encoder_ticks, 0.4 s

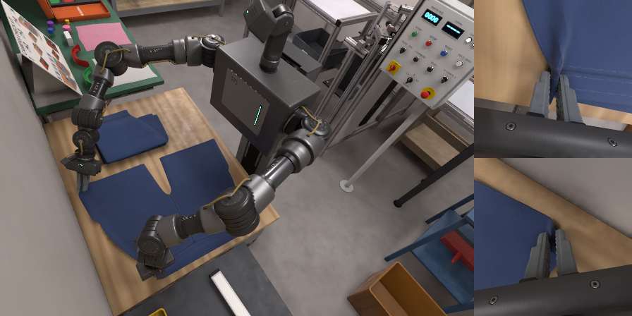R joints 85 33 -117 75 -27 -1 -82, 694 -235 18, 44 33 -84, 60 -80 0, 9. L joints 90 11 -126 57 -58 19 -138, 645 215 16, 0 0 -100, -99 15 0, 10. Torso joints 733. Base. Camera 745 466 1048, -51 -35 -79, -73 66 18
3012,2419,711,2897,1743,2036,1117,9,3074,2175,610,2692,1383,2266,482,10,733,0,0,2048

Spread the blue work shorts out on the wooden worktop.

3011,2415,711,2891,1741,2035,1118,6,3072,2172,607,2687,1384,2264,482,7,732,0,0,2048
